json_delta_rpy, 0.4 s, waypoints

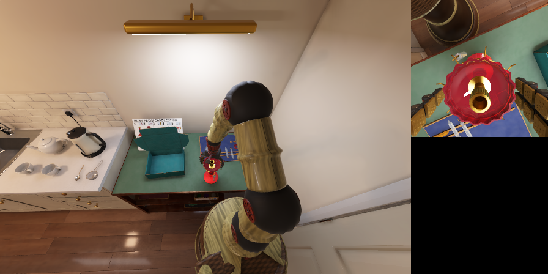R 441 -48 232, 0 1 -100, 66 75 0, 120. Base. Camera 48 162 1080, 58 -24 -78, -38 -93 0

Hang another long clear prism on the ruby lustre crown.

{"arm": {"position": {"x": 0.4, "y": -0.1, "z": 0.0}, "rotation": {"roll": -0.3, "pitch": 0.3, "yaw": -0.2}, "grip": 1.00}}
